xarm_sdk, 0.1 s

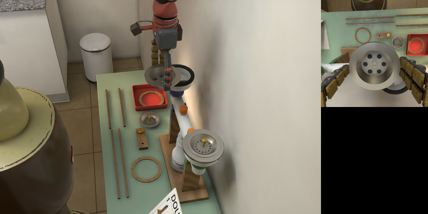R 515 69 383, 0 -1 -100, -1 100 -1, 112. Camera 351 -675 1011, 15 69 -71, 98 -19 2
arm.set_servo_cartesian([515.3, 68.7, 382.9, -179.6, -0.3, -179.7])
arm.set_gripper_position(719)

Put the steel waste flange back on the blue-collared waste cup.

arm.set_servo_cartesian([553.6, 105.5, 397.2, -179.8, -0.3, -179.7])
arm.set_gripper_position(688)
